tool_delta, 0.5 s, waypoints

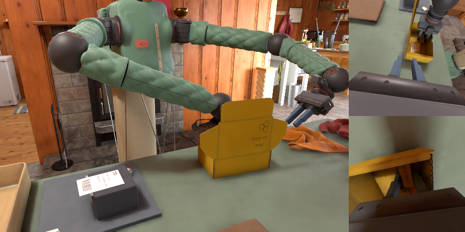R 154 452 795, 0 100 -1, -29 1 96, 34. L 405 300 777, -73 64 -24, -28 3 96, 26. Base. Camera 470, 0 33 94, 100 1 0

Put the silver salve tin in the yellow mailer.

R500500470 L500500500500500500500 B500500500
